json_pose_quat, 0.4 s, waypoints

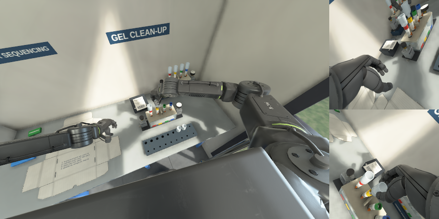R 518 -66 1027, 0 0 -100, 89 47 0, 21, tips 12 20 104, 21 53 106, 5 55 105, -9 35 47, -18 35 43. L 417 195 983, 0 0 -100, -95 30 0, 28, tips 13 -19 105, 20 -60 106, 5 -60 105, -8 -34 55, -18 -33 50. Base. Head -14 56. Camera 123 -16 1534, 54 -14 -83, -24 -97 0
{"right": {"position": [0.518, -0.066, 1.027], "rotation": [0.001, -0.517, -0.856, -0.001], "gripper": 0.021, "thumb": [0.012, 0.020, 0.104], "index": [0.021, 0.053, 0.106], "middle": [0.005, 0.055, 0.105], "ring": [-0.009, 0.035, 0.047], "little": [-0.018, 0.035, 0.043]}, "left": {"position": [0.417, 0.195, 0.983], "rotation": [0.000, -0.591, 0.807, -0.002], "gripper": 0.028, "thumb": [0.013, -0.019, 0.105], "index": [0.020, -0.060, 0.106], "middle": [0.005, -0.060, 0.105], "ring": [-0.008, -0.034, 0.055], "little": [-0.018, -0.033, 0.050]}, "base": [0.000, 0.000, 0.000], "head": [-0.244, 0.978]}

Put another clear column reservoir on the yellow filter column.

{"right": {"position": [0.518, -0.066, 1.019], "rotation": [0.012, -0.517, -0.856, -0.022], "gripper": 0.006, "thumb": [0.015, 0.031, 0.102], "index": [0.019, 0.046, 0.104], "middle": [0.005, 0.051, 0.104], "ring": [-0.009, 0.036, 0.046]}, "left": {"index": [0.020, -0.060, 0.105]}}
